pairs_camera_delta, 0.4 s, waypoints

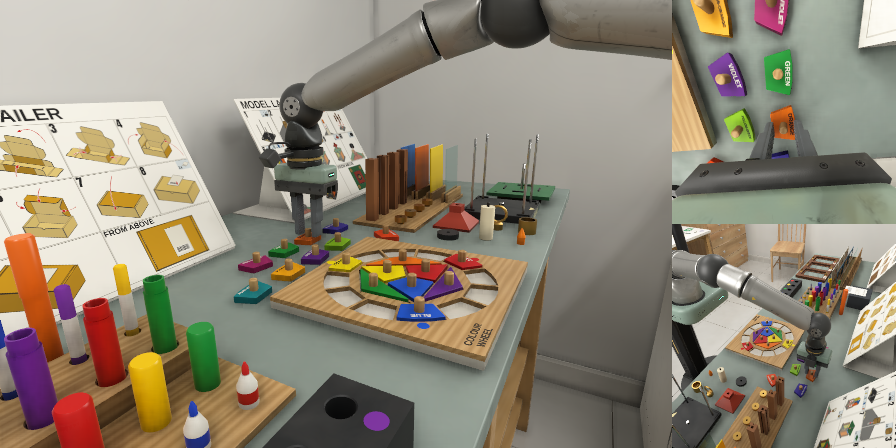R -53 9 788, 3 96 29, -85 -13 51, 28. Base. Camera 1040, -3 -96 -29

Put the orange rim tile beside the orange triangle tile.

position x=+0 y=-1 z=+0 grip=-28 | base forward=+0 left=+0 turn_left=+0.0
